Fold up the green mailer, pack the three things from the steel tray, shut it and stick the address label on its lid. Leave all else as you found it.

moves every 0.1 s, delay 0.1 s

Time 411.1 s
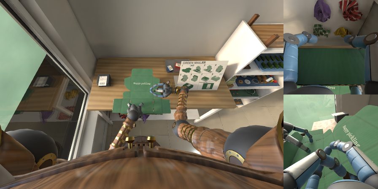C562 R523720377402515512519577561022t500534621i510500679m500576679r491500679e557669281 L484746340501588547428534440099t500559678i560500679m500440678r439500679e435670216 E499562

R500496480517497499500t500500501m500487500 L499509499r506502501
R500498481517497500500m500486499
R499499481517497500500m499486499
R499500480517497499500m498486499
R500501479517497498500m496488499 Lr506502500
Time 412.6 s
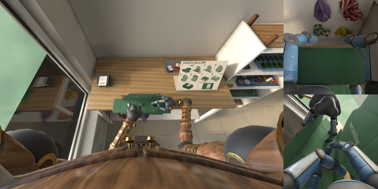C562 R524726344402520503503501600023t500535622i510500679m502577679r491500679e561674251 L484746341502588547428534440099t500559678i560500679m500441679r440500679e435670217 E499562

R504517481504492497500m500486499
R502513487503494498500m496486499 Lm501499501r507502499
Rt500500501m492486499
R499496502498500500500m491486499 Lm501498501
R497488509496504500500t500500499m491486499
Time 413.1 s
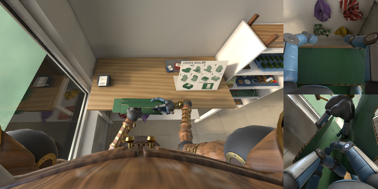C562 R526731338403522496494495600020t500534623i510500679m503574679r491500679e561674252 L484746341502588548428534440099t500559678i560500679m500441679r440500679e434670216 E499562

R495485515495506501500t500500499m491486499
R496485518494507502500m492488498
R496487521494508502500i500499501m495491499
R496490523495508502500t500500501m500497500
R496491523493507502500t500500502m505505500
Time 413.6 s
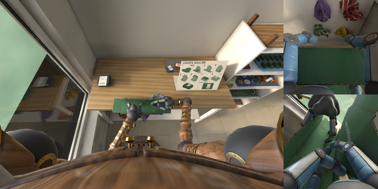C562 R524724347402519505506503600008t500534622i510500679m495562678r491500679e561674252 L484746341502588547428534440099t500559678i560500679m500440679r440500679e435670217 E499562

R497492522489506503500t500499500i500500499m509513500
R498493519488505503500t500500499i500501499m509514500
R498494515489503502500m508514499
R499495511490502502500m504508500 Lm500498501r508503500
R499496511490502502500m498499501
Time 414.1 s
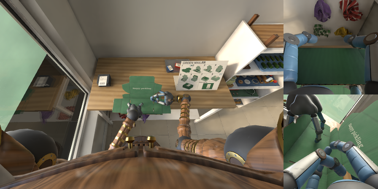C562 R523720358402516510514523596025t500534622i510500679m506578678r491500679e560673258 L484746341502588547428534440099t500559678i560500679m500440679r440500679e435670217 E499562

R499497511490502502500m493491501
R499497511490502502500m494490500
R499497511490502502500m496491500
R499498511490503501500m499496500
R507498507493502501500 L500509498496500500500
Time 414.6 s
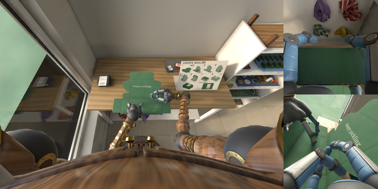C562 R523719364402513511516543589017t500535622i510500679m500571679r491500679e559673265 L484746341501588547428533440100t500559678i560500679m500440679r440500679e435670217 E499562

R519496501
R527496497
R528496496
R528496497500503499500 Lm501500501
R528495497500508499500m499498499 L499509498
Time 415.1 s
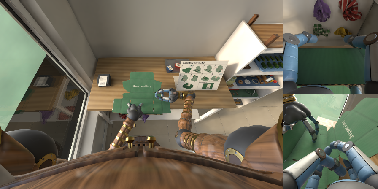C562 R535717364402513512517546587016t500534622i510500679m500570679r491500679e560672268 L484746341501588547427533440100t500559678i560500679m499440679r440500679e435670217 E499562

R529495495500511500500m500499500
R529495494501511500500
R520497496501508501500m500501500 Lm502500501
R507499499
hold
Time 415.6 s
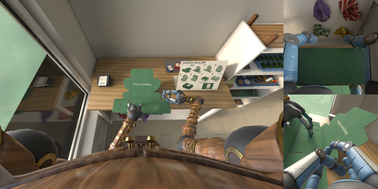C562 R548715363405513529532546583015t500534622i510500679m500569679r491500679e562673260 L484746341501588547427533440100t500559678i560500679m499440679r440500679e434670217 E499562

hold
hold
hold
Lm502501501
R499499499
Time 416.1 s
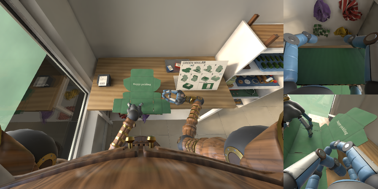C562 R548715363405513529531546583016t500534622i510500679m500570679r491500679e562673260 L484746341501588547427533440100t500559678i560500679m500440679r440500679e435670217 E499562

hold
hold
R499500499m500495500
Rm500494502
hold
Rm500495502
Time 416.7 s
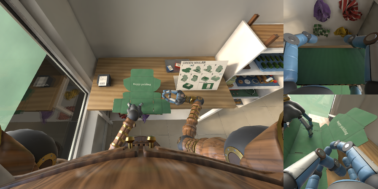C562 R548715362405513529531546583013t500534622i510500679m500567679r491500679e562673259 L484746341501588547427533440100t500559678i560500679m500440679r440500679e435670217 E499562

Rm500495502
Rm500495502 Lm502502501
Rm500494502
Rm500494502
Rt500500499m500494502 Lr508503499
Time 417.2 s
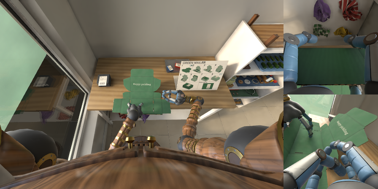C562 R548715362405513529531546583006t500534622i510500679m500560682r491500679e562673259 L484746341501588547427533440100t500559678i560500679m500440679r440500679e435670217 E499562

Rt500500498m500493501
Rt500500499m500491500
Rm500490499
R500501501499500498500t500500501m500490499
R502507508498498493500t500500501m500490499
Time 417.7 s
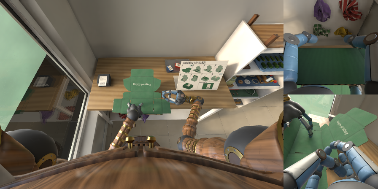C562 R548715362405513529531546583000t500534620i510500679m500549684r491500679e562673259 L484746341501588547428534440100t500559678i560500679m500440679r440500679e435670217 E499562

R504514516497497487500m500490499
R506517521496497484500m500490498e496495527
R506518521496496483500m500490498 Lr508502500
R505517520496496483500t500500499m500490498
R506517520496497483500m500491498
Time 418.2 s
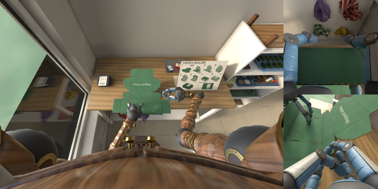C562 R551723370409535522537544582000t500534622i510500679m500534682r491500679e561671271 L484746341501588547428534440100t500559678i560500679m500440679r440500679e434670217 E499562

R504518520495496483500m500491498
R500518519494494485500
R490517515493491492500t500500501 Lm502502501
R480515510492489500500
R477511507492489505500
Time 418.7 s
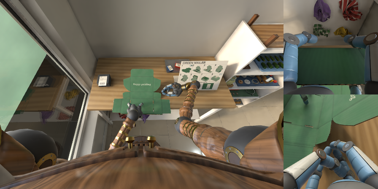C562 R552735380418557507537543582000t500535621i510500679m500522679r491500679e561666288 L484746341501588547428533440100t500559678i560500679m500440679r440500679e435670217 E499562

R477508504493489506500
R487499491498492504500
R498490477505497500500t500500499
R499488468510499499500
R494490465514499499500 Lr507501500
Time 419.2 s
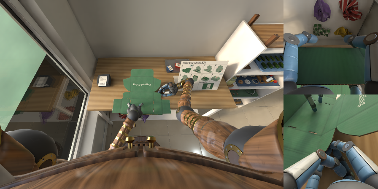C562 R544736377414551490520550584000t500535621i510500679m500522679r491500679e562662296 L484746340501588548428534440099t500559678i560500679m500441679r441501679e434670215 E499562

R489493467516500498500i499498500
R486495471516501498500t500500501i499496501
R483496476516502497500i500495501r499499501
R480496481516503495500i501494501
R474496486515503493500i501494500
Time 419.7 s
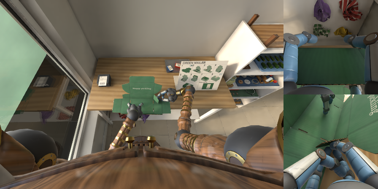C562 R538733363418557506523523594000t500535621i509500679m500522679r490500679e559673263 L484746341501588547428534440100t500559678i560500679m500440679r440500679e435670217 E499562

R469495492514504492500i503497500 Lm502502500
R466495499510504493500t500500499i505501501r501500499
R465497506504505494500i505505501
R468503514501505497500i501504500m502501500 Lr508502499
R473508518501503499500i498502499m503502500 Lm502503500
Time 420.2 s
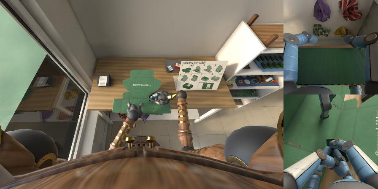C562 R522732362429567523531501595000t500535621i512498679m499521679r490500679e562674243 L484746341501588547428533440100t500559678i560500679m500440679r440500679e435670218 E499562

R483507514t500500501m503503500
R493502505i498500500m502505501
R504493496m500505501
R513482489500499501500m497504502
R517477486m495501502 Lr507502500
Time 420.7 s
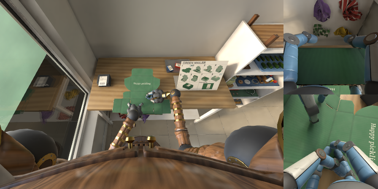C562 R515734367430567525534500594000t500535622i511500679m502524679r490500679e561674246 L484746341501588547428533440100t500559678i560500679m501440679r441500678e435670217 E499562

R516476486500498501500t500500499m494496501
R516476478500497501500m498496500 Lm501504501r507502500
R516475466500497500500m502497498
R515476458501497500500
R515479455502496500500t500500501e517493460
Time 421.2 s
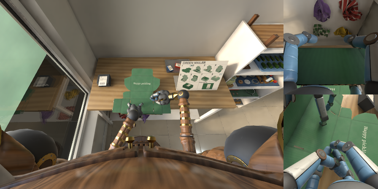C562 R524720355429567523531500595000t500535621i510500679m498522680r490500679e564673235 L484746341501588547428533440100t500559678i560500679m500440679r440500679e435670217 E499562

R513489453506494500500 Lr507502500
R510501451511492500500
R508510452514492501500
R506513453515492501500
R505515453516491501500t500500499
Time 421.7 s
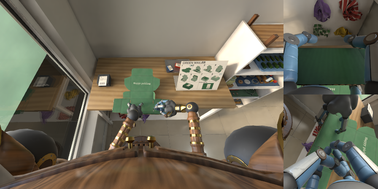C562 R530717329428564526520484597000t500535622i510500679m500522678r490500679e573666208 L484746341501588547428534440100t500559678i560500679m500440679r440500679e435670217 E499562

R506516454516491501500
R504512468511494500500
R501504488504498500500
Rt500500501 Lm502505500
Lr508503499
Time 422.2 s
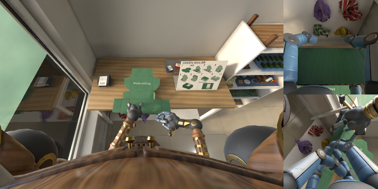C562 R532722311424558531509462592000t500535621i510500679m500522678r490500679e575656190 L484746342501588547428533440100t500559678i560500679m499439679r439500679e434670218 E499562

R499501501
Lm503505499
Lm503505500
R499501501t500500499
Rt500499498
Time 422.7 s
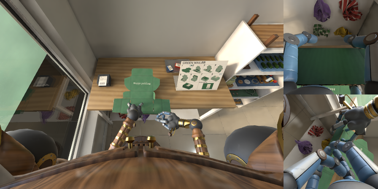C562 R532723311424558530509463592000t500535622i510500679m500522678r490500679e576656189 L484746342501588547428533440100t500559678i560500679m500440679r440500679e435670218 E499562

Rt500499499
hold
Rt500500501
R500506499501500500500t500501501
R500524493503498500500 Lr508502499
R499541489504497500500t500500501 Lr508502500
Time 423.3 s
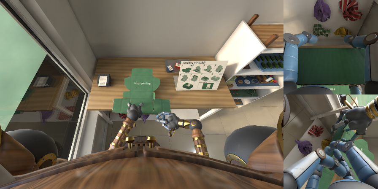C562 R532725310424557531508462592000t500534621i510500679m500522678r490500679e575656189 L484746342501588547428533440100t500559678i560500679m500440679r440500679e435670218 E499562

R498549494503499500500
R501543504t500500499
R512520513499501499500t500500498
R521499520498501499500t500500499 Lm503506500
R521490524497502499500
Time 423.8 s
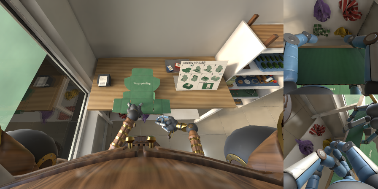C562 R536743311423556531507459591000t500534620i510500679m500522678r490500679e574660196 L484746342501588547428533440100t500559678i560500679m500440679r440500679e435670218 E499562

R515488528497502499500t500500501
R508488531496502499500t500500501m501500501
R502488533493502499500t500500501 Lr508503499
R496488534490503499500m502502502
R491489532486504499500m501503502
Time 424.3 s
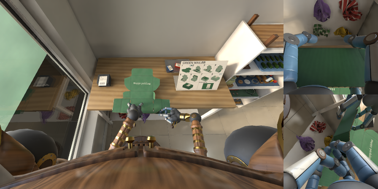C562 R542737327425559529511468594000t500534622i510500679m500521679r490500679e574666208 L484746342501588547428533440100t500559678i560500679m500440679r440500679e435670218 E499562

R486490528484503498500t500500499m501504502
R482492523483501498500m500504501
R477495518484500497500m500504500
R473496513487499496500m499504499
R468497505493497494500t500500501i500501500m499499499
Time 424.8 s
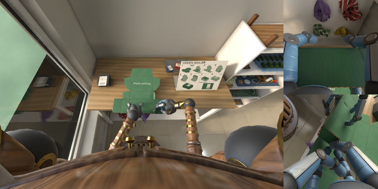C562 R533733340427568513514496599000t500534621i509499679m501525680r490500679e570672227 L484746341501588547428534440099t500559678i560500679m500440679r440501679e434670217 E499562

R466498497497496491500i501502500m499497499 Lr508502500
R466501489499496490500i502502500e506499496 Lm502505500
R470504483500497490500i503501501m500498500 Lr507501500
R475509478500498491500i504499502
R481510479500499494500t500500499i503497502
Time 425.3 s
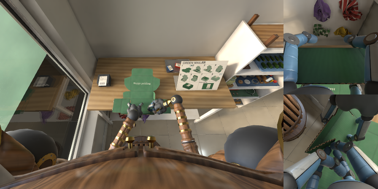C562 R516735335440580504507500600000t500534622i510502679m500523679r490500679e570672230 L484746341501588547428533440100t500559678i560500679m500440679r441500679e435670217 E499562

R491506487500500497500i500498501 Lm502505500
R499500498500500500500i498499500r499496502
R507494506499500503500i496499499r497491503
R513488513500500505500t500500501i495499498r496490503
R516485518500501506500i498500499r496491501 Lm501506500
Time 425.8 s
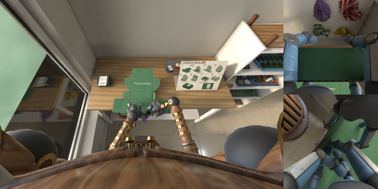C562 R515735333441581504507500600000t500534621i510500679m500523679r490498680e572671227 L484746341501588548428534440100t500559678i560500679m500440679r440500679e435670217 E499562

R520487517500502507500i501500500r498496500 Li499501501
R533494511501504510500r498502500
R542499504502507512500r502506499
R539499493503510512500t500500499r502506499
R532497482503513510500r503504499
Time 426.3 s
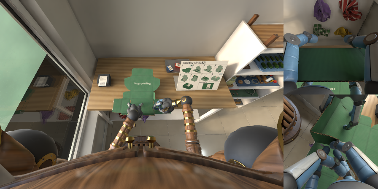C562 R531730338428568512516499599000t500534622i510499679m500523679r488497680e570672228 L484746341501588547428533440100t500559678i559500680m500440679r440500679e435670217 E499562

R527495477503515508500 Li500500499
R523495475504516508500e507484450
R522495474504516508500t500500501
R523495474504516508500 Lr507501499
R522495475504516508500
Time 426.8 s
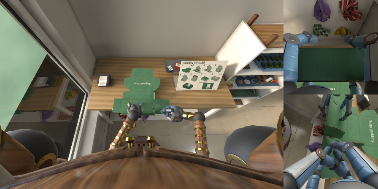C562 R546727326426555538544498590000t500534621i510499679m500523679r490500679e572665205 L484746342501588547428533440100t500559678i559500679m500440679r440500679e434670218 E499562

R522496476503516508500
R521496475503515508500 Lr508501499
R518496478503513507500t500500499
R510498488502508504500
hold
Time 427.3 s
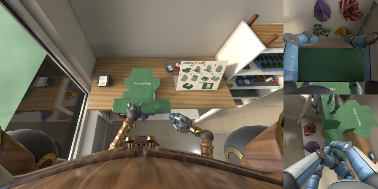C562 R557724314433543560567500575000t500534621i510499679m500523679r490500679e564656186 L484746342501588547428534440100t500559678i559500679m500440679r440500679e435670218 E499562

hold
Rt500500501 Lm502506499
hold
hold
R499499501 Lm502506500
hold
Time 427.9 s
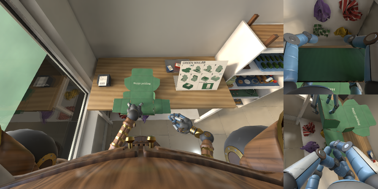C562 R557724314433542561567500574000t500535622i510499679m500523679r490500679e563655185 L484746342501588547428533440100t500559678i559500679m500440678r440500679e435670218 E499562

Rt500500499
hold
Lr508502500
R500501501
R501516503502502502500t500500501
R503538505505504504500 Lr509502500
R503551506506506506500 Lm503507500
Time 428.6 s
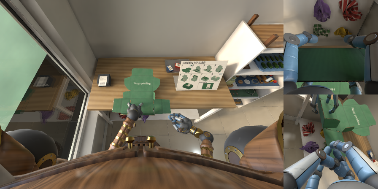C562 R558726315433541562568500573000t500535621i510499679m500523679r490500679e562656186 L484746342501588547428533440100t500559678i559500679m500440679r440500679e435670218 E499562

R503553507506506506500
R502551509505506505500
R501548512505506505500t500500499
R495537522503504503500
R488521537501502501500 Lm502507500
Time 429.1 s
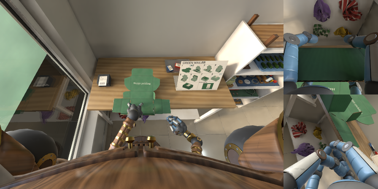C562 R560754320437524574576499565000t500534622i510499679m500523679r490500679e559667207 L484746342501588547428533440100t500559678i559500679m500440679r440500679e435670218 E499562

R490499533499500499500
R499477515497497498500t500500501e505496488 Lr508502499
R504465501496495497500
R501461498497494497500i500502500
R496464500497491497500
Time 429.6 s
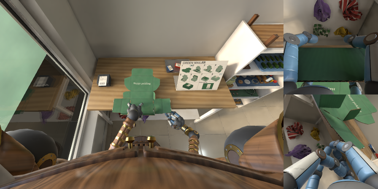C562 R558750331435525572574500567000t500535622i509499679m500523679r490500679e560668211 L484746341501588548428534440099t500559678i559500679m500440679r440500679e435670217 E499562

R493469501497486497500i502503500
R490473502498483497500t500500499i503503500
R487475503498483497500t500500498i504502500
R484476502498483497500i504500502
R481476502498483497500t500499500i504498503 Lr508501499
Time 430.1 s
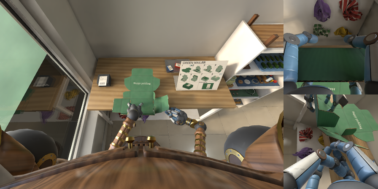C562 R553733331421534552555500584000t500535621i509502678m500523679r490500679e566667209 L484746341501588547428534440099t500559678i559500679m500440679r440500679e434670217 E499562

R476476502498484496500t500500501i502495502
R471477502498486495500t500500502i500494501
R467480503498487495500i498494500e508502510
R465484503498488494500i498497500
R463490502498491492500i498500500 Lm502506499
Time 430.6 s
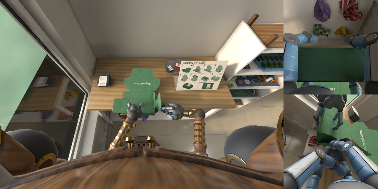C562 R539721331414543527530500596000t500534622i510497679m500523679r490500679e571669215 L484746341501588547428534440099t500559678i559500679m500440679r440500679e434670217 E499562

R462495501498496491500t500500499i500505500
R471497500499499493500t500500498i502508500
R487498500i506509501
R508501500500500503500i506509501 Lm502506500
R529503500501501509500t500500501i507505502r502499498
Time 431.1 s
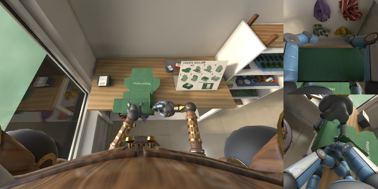C562 R524719331418554518521500598000t500534620i508502678m500523679r489501680e572669216 L484746342501588547428533440100t500559678i559500679m500440678r440500679e435670218 E499562

R540508499503505511500i506498502r501499499 Li501499500
R541513498503510509500i503491503
R538520497502514507500i499490501r499500501
R534525497502516506500i494491499
R534515499502514504500t500500499i495498498 Lr508501500
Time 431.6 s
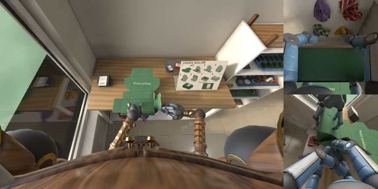C562 R544724331414539532535500594000t500534621i515499681m500523679r491500679e570668214 L484746341501588547428533440100t500559678i560500679m500440678r440500679e434670217 E499562

R539494501501511501500i497502499
R533474506498505496500i499504499e505498497 Lr508501500
R520459511496497491500
R510451514495492489500t500500501 Lm502507500
R506450515495491489500
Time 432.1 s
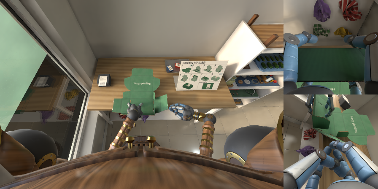C562 R562717333420542543547499588000t500534620i509499679m500523679r490500679e570668213 L484746342501588547428533440100t500559678i560500679m500440679r440500679e434670218 E499562

R496455514495492488500t500500501
R481463513494493487500
R465475511494494487500
R453487508495496487500t500500499
R447494507496498487500
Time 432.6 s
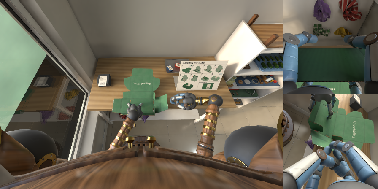C562 R556697339427564526534500594000t500534622i509500679m500523679r490500679e572671225 L484746341501588547428533440100t500559678i560500679m500440679r440500679e434670217 E499562

R447496506497498488500
R461497503498498492500
R483498501t500500501
hold
R500500500500500500500 Lm501507500
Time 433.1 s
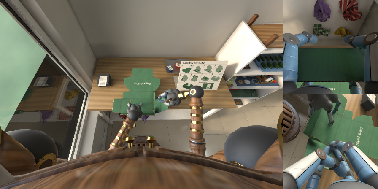C562 R536695342439577520531500595000t500534621i509500679m500523679r490500679e572672229 L484746341501588547428534440100t500559678i560500679m500440679r440500679e435670217 E499562

hold
hold
R492502503498501496500t500500499
R479505508496502490500
R471506512495503486500 L499497491
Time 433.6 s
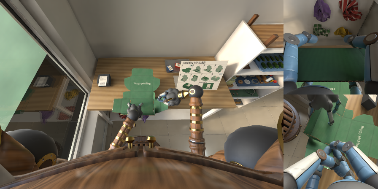C562 R534696343441579520532500595000t500534621i509500679m500523679r490500679e571672230 L484746341501588547428533440100t500559678i560500679m500440679r440500679e434670217 E499562

R469506514495503484500 L499476482
R468509513495503484500t500500501 L499458477m501502500r503501499
R468514510495503485500 L500452474m499496500r495500500
R472524506497502488500 L500451474m499495500r493499500
R479535503499501493500 L498451476498499499500m499495500
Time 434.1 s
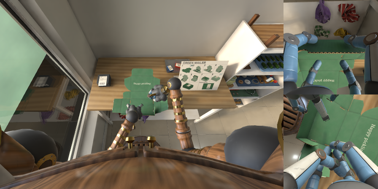C562 R519702349466593513537501593000t500535621i509500679m500523679r490500679e563674245 L484731331501589545428532439095t500559678i560500679m501445679r446501678e433667208 E499562

R488530501 L493461484497495495500
R496513500t500500499 L487477496495491490500
R500502499 L482488505494490487500
L481492509493489487500
R497510499 L481494509493489487500
